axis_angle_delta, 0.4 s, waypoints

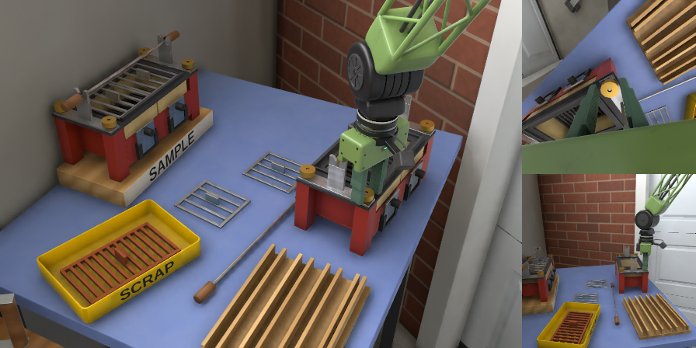R 773 -49 124, 0 0 -100, -32 95 0, 34. Base. Camera 66 416 797, 74 -29 -60, -35 -93 1

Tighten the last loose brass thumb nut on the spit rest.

position: 0.0 0.0 0.0; gripper: 0.0
base: 0.0 0.0 0.0
